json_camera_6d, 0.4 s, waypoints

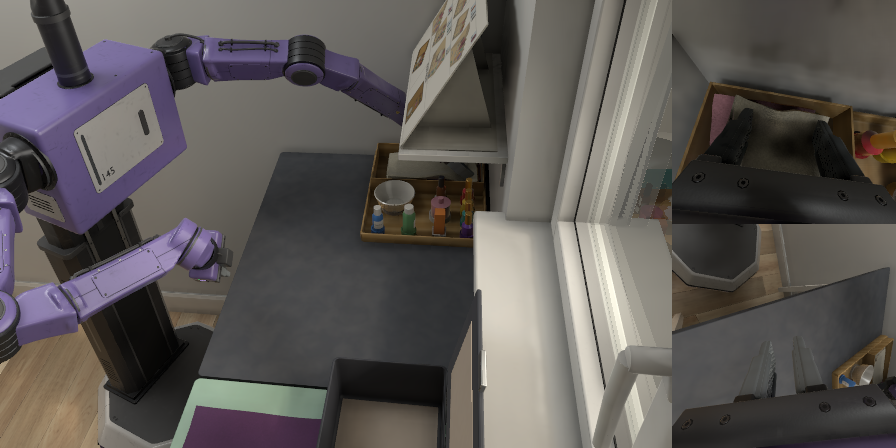R -236 86 1349, 14 24 96, 8 -97 23, 23. L 345 -155 1696, 74 58 35, -16 66 -74, 70. Base. Camera 1829, -7 -75 -66
{"right": {"position": [-0.236, 0.086, 1.349], "rotation": [-0.986, -0.047, 0.158, 0.083, -0.969, 0.231], "gripper": 0.023}, "left": {"position": [0.345, -0.155, 1.696], "rotation": [0.656, -0.486, -0.577, -0.162, 0.656, -0.737], "gripper": 0.070}, "base": [0.000, 0.000, 0.000]}

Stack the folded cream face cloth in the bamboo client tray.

{"right": {"position": [-0.236, 0.086, 1.349], "rotation": [-0.986, -0.047, 0.158, 0.083, -0.969, 0.231], "gripper": 0.023}, "left": {"position": [0.337, -0.166, 1.689], "rotation": [0.647, -0.492, -0.583, -0.161, 0.658, -0.735], "gripper": 0.070}, "base": [0.000, 0.000, 0.000]}
